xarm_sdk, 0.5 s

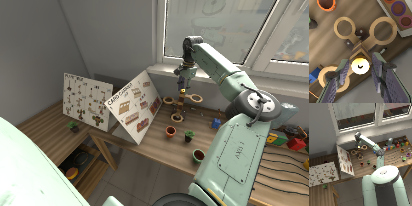R 796 190 221, 0 0 -100, 51 86 0, 42. Base. Camera 228 45 573, 66 41 -64, 53 -85 0
arm.set_servo_cartesian([795.9, 190.1, 221.4, 179.9, 0.1, 149.5])
arm.set_gripper_position(301)
base.move(0.0, 0.0, 0.0)

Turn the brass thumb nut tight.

arm.set_servo_cartesian([795.9, 189.9, 221.8, 179.9, -0.1, 216.1])
arm.set_gripper_position(145)
base.move(0.0, 0.1, 0.0)
